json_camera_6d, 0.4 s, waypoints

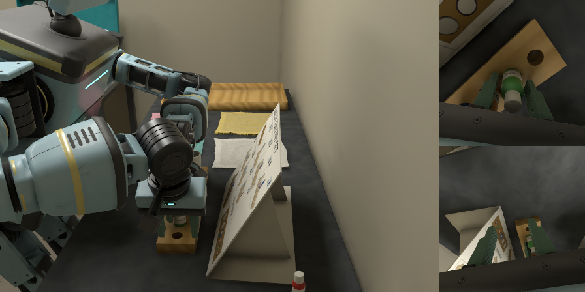R -75 153 769, 3 72 69, -100 0 5, 50. L -99 167 1037, 2 92 38, -84 22 -49, 42. Base. Camera 624, -2 -92 -40
{"right": {"position": [-0.075, 0.153, 0.769], "rotation": [-0.041, 0.694, -0.718, -0.999, -0.005, 0.053], "gripper": 0.050}, "left": {"position": [-0.099, 0.167, 1.037], "rotation": [0.538, 0.313, -0.782, -0.842, 0.225, -0.490], "gripper": 0.042}, "base": [0.000, 0.000, 0.000]}

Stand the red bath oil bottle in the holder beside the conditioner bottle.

{"right": {"position": [-0.057, 0.160, 0.764], "rotation": [-0.041, 0.694, -0.719, -0.999, -0.005, 0.053], "gripper": 0.050}, "left": {"position": [-0.100, 0.140, 1.025], "rotation": [0.539, 0.313, -0.782, -0.842, 0.224, -0.490], "gripper": 0.042}, "base": [0.000, 0.000, 0.000]}
